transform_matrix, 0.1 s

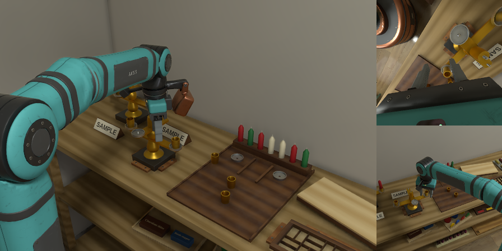R 558 257 161, 0 0 -100, 53 85 0, 50. Camera -80 -537 782, 60 62 -51, 71 -70 -2
matrix: -0.846 0.534 -0.002 0.558 0.534 0.846 0.004 0.257 0.004 0.002 -1.000 0.161; gripper: 0.050

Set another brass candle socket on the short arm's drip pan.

matrix: -0.929 0.370 0.004 0.570 0.370 0.929 -0.001 0.196 -0.004 0.000 -1.000 0.145
